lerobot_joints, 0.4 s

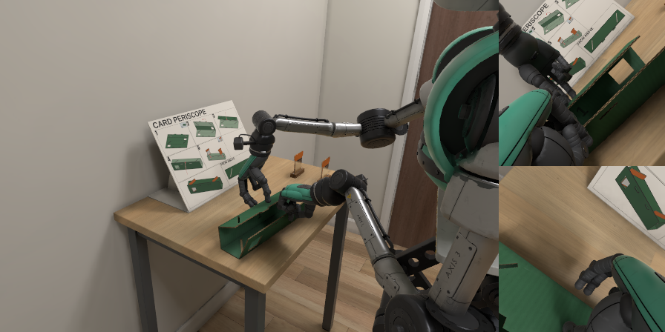R joints 50 26 -53 86 44 -94 53, 491 -103 79, -48 9 -87, 86 -15 -49, 44, tips 16 19 124, 24 77 125, 6 77 125, -10 40 67, -19 35 61. L joints 7 10 -54 113 -27 -63 36, 391 -82 64, 32 -4 -95, -87 37 -31, 0, tips 21 -44 80, 18 -45 123, 6 -43 75, -9 -40 66, -20 -34 60. Torso joints 302. Base. Camera 126 661 530, 43 -82 -38, -88 -47 1
{"right_j1.pos": 50.4, "right_j2.pos": 25.8, "right_j3.pos": -52.6, "right_j4.pos": 85.5, "right_j5.pos": 44.0, "right_j6.pos": -94.2, "right_j7.pos": 53.0, "right_grip.pos": 45, "right_thumb_x.pos": 16.3, "right_thumb_y.pos": 18.7, "right_thumb_z.pos": 124.1, "right_index_x.pos": 23.7, "right_index_y.pos": 77.2, "right_index_z.pos": 125.2, "right_middle_x.pos": 6.3, "right_middle_y.pos": 77.5, "right_middle_z.pos": 125.2, "right_ring_x.pos": -9.8, "right_ring_y.pos": 40.1, "right_ring_z.pos": 66.5, "right_little_x.pos": -19.4, "right_little_y.pos": 35.0, "right_little_z.pos": 60.6, "left_j1.pos": 7.0, "left_j2.pos": 9.5, "left_j3.pos": -54.2, "left_j4.pos": 112.6, "left_j5.pos": -26.8, "left_j6.pos": -63.0, "left_j7.pos": 36.3, "left_grip.pos": 0, "left_thumb_x.pos": 20.8, "left_thumb_y.pos": -44.0, "left_thumb_z.pos": 80.2, "left_index_x.pos": 17.7, "left_index_y.pos": -44.8, "left_index_z.pos": 123.4, "left_middle_x.pos": 6.4, "left_middle_y.pos": -43.4, "left_middle_z.pos": 74.8, "left_ring_x.pos": -9.5, "left_ring_y.pos": -40.3, "left_ring_z.pos": 66.3, "left_little_x.pos": -20.2, "left_little_y.pos": -34.4, "left_little_z.pos": 60.5, "t1.pos": 302.0, "forward.pos": 0.0, "left.pos": 0.0, "turn_left.pos": 0.0}

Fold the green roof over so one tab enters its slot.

{"right_j1.pos": 48.8, "right_j2.pos": 25.0, "right_j3.pos": -52.5, "right_j4.pos": 83.2, "right_j5.pos": 45.7, "right_j6.pos": -94.1, "right_j7.pos": 52.2, "right_grip.pos": 48, "right_thumb_x.pos": 15.2, "right_thumb_y.pos": 16.2, "right_thumb_z.pos": 125.0, "right_index_x.pos": 23.6, "right_index_y.pos": 76.9, "right_index_z.pos": 125.8, "right_middle_x.pos": 6.3, "right_middle_y.pos": 76.8, "right_middle_z.pos": 125.6, "right_ring_x.pos": -9.9, "right_ring_y.pos": 40.2, "right_ring_z.pos": 66.6, "right_little_x.pos": -18.9, "right_little_y.pos": 35.0, "right_little_z.pos": 60.4, "left_j1.pos": 7.3, "left_j2.pos": 9.4, "left_j3.pos": -54.0, "left_j4.pos": 112.1, "left_j5.pos": -26.5, "left_j6.pos": -62.9, "left_j7.pos": 36.1, "left_grip.pos": 0, "left_thumb_x.pos": 21.5, "left_thumb_y.pos": -44.1, "left_thumb_z.pos": 80.8, "left_index_x.pos": 16.8, "left_index_y.pos": -47.9, "left_index_z.pos": 124.9, "left_middle_x.pos": 6.2, "left_middle_y.pos": -43.7, "left_middle_z.pos": 75.2, "left_ring_x.pos": -10.0, "left_ring_y.pos": -40.4, "left_ring_z.pos": 66.4, "left_little_x.pos": -20.1, "left_little_y.pos": -34.3, "left_little_z.pos": 60.5, "t1.pos": 301.8, "forward.pos": 0.2, "left.pos": 0.0, "turn_left.pos": 0.0}
